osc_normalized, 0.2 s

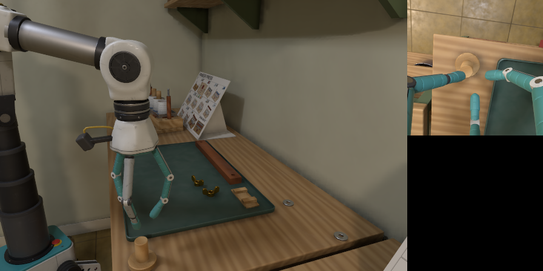R 13 -854 100, 1 1 -100, 79 61 1, 35, tips 0 -24 199, 21 12 200, -21 12 199. Base. Camera -258 -1252 426, 71 62 -32, 66 -75 1

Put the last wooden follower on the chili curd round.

[-0.027, -0.036, -0.068, 0.000, 0.000, 0.000, 0.59, 0.000, 0.000, 0.000, 0.000, 0.000, 0.000, 0.000, 0.000, 0.000, 0.000, 0.000, 0.000]
